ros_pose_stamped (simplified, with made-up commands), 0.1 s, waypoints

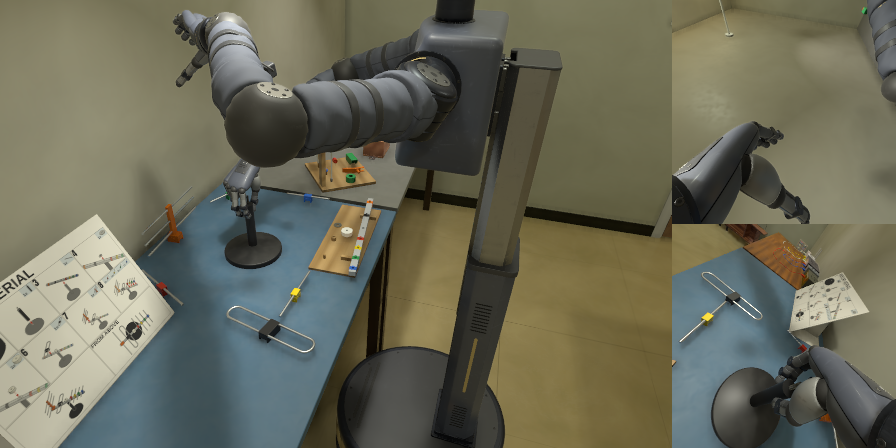R 509 58 135, 0 -1 -100, 18 98 -1, 17, tips 14 29 124, 24 60 125, 7 61 126, -10 40 58, -21 40 53. L 548 165 545, 79 -11 -61, -26 84 -48, 96, tips 15 12 123, 21 -106 124, 4 -106 125, -13 -107 122, -28 -104 102. Camera -51 993 792, 27 -79 -55, -95 -32 0
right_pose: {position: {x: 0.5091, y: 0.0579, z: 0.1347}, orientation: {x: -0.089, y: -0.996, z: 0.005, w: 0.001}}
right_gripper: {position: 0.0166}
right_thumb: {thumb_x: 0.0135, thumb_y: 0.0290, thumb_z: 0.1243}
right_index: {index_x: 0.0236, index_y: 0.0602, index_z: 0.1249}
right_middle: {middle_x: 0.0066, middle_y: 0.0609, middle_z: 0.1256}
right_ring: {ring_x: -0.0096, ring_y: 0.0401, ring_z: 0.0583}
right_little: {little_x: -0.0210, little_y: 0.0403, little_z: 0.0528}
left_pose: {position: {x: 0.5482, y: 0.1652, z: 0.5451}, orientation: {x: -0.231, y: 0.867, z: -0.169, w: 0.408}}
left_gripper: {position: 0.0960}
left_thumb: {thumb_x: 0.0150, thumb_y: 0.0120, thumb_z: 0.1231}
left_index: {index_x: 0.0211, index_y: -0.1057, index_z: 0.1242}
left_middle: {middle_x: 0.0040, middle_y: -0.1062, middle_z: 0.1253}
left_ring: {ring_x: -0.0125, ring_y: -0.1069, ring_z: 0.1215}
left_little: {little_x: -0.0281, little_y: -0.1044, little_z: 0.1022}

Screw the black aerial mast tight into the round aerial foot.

right_pose: {position: {x: 0.5090, y: 0.0579, z: 0.1355}, orientation: {x: -0.082, y: -0.997, z: 0.004, w: 0.000}}
right_gripper: {position: 0.0023}
right_thumb: {thumb_x: 0.0197, thumb_y: 0.0520, thumb_z: 0.1164}
right_index: {index_x: 0.0217, index_y: 0.0505, index_z: 0.1215}
right_middle: {middle_x: 0.0057, middle_y: 0.0472, middle_z: 0.1195}
right_ring: {ring_x: -0.0097, ring_y: 0.0407, ring_z: 0.0577}
right_little: {little_x: -0.0204, little_y: 0.0403, little_z: 0.0528}
left_pose: {position: {x: 0.5474, y: 0.1645, z: 0.5450}, orientation: {x: -0.231, y: 0.867, z: -0.169, w: 0.409}}
left_index: {index_x: 0.0211, index_y: -0.1056, index_z: 0.1242}
left_middle: {middle_x: 0.0039, middle_y: -0.1062, middle_z: 0.1253}
